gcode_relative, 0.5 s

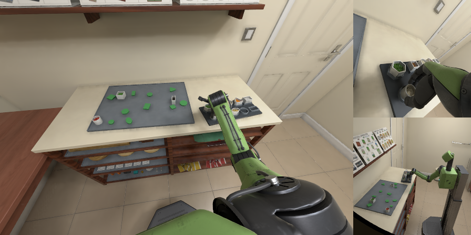R 537 -408 55, 0 -1 -100, 57 -82 0, 33, tips 15 22 124, 24 70 126, 7 69 125, -10 43 56. Base. Head -18 48. Camera 125 -25 592, 64 -21 -74, -31 -95 0

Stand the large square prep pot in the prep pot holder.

G91 G1 X58.8 Y2.9 Z38.4 A4.0 B-6.1 C-2.2 S68.1
M100 (thumb) 0.6 -14.4 0.1
M100 (index) 0.0 17.9 0.1
M100 (middle) 0.2 18.0 0.0
M100 (ring) 0.0 -2.6 8.9
